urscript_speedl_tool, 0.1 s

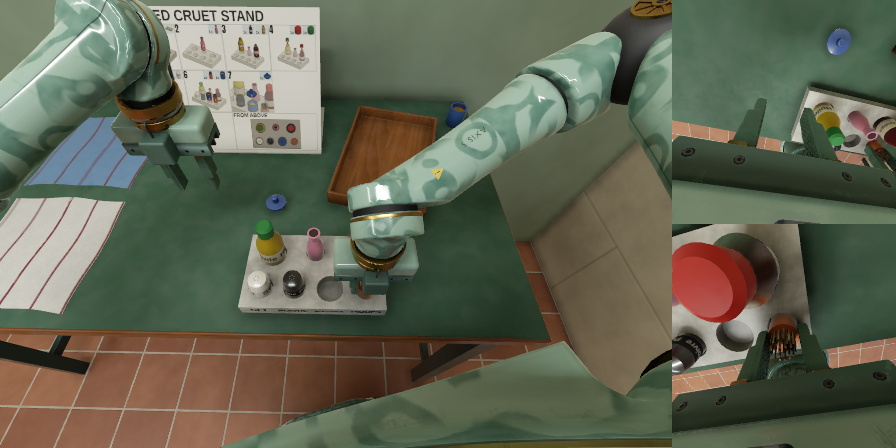R 53 469 191, 0 100 0, 100 0 -1, 33. L -220 352 319, 0 100 0, 100 0 -1, 42. Base. Head -15 56. Camera 1327, 0 83 56, 100 0 0

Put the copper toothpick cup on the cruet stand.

speedl(in_tool([0.000, 0.000, 0.000, 0.00, 0.00, 0.00]), a=5) # right
rq_move(148) # right
speedl(in_tool([0.000, 0.000, 0.000, 0.00, 0.00, 0.00]), a=5) # left
rq_move(158) # left
set_base([0.000, 0.000, 0.00])
set_head([0.00, 0.00])
